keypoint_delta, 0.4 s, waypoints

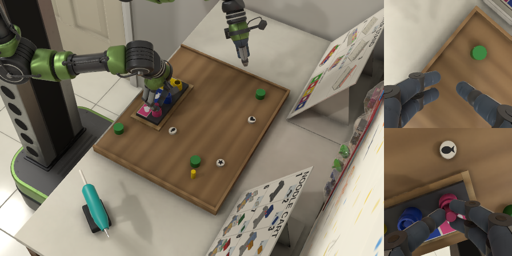R -70 1119 940, -5 100 -6, -70 -8 -71, 3, tips 0 -10 146, 12 11 147, -12 8 146. L 200 1067 1092, 26 97 2, 8 0 -100, 19, tips 0 19 146, 12 -18 147, -12 -18 146. Base. Camera 1201, 3 80 60, 100 -3 0

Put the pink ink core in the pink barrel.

R501488497507500506494499493t500494499i500505500m500505500 L500500500501500495500500504t500500500i500499500m500500500 B500500500
